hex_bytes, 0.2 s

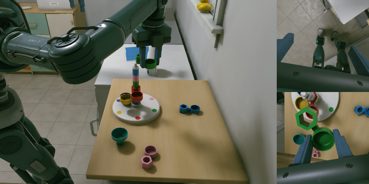R 36 325 674, -3 100 9, 93 0 37, 40. L -306 261 1175, 0 100 0, 60 0 -80, 110. Base. Camera 573, 0 55 84, 100 0 0

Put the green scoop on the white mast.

8F58557FC8477FF515FD8800800800800800800000800800800
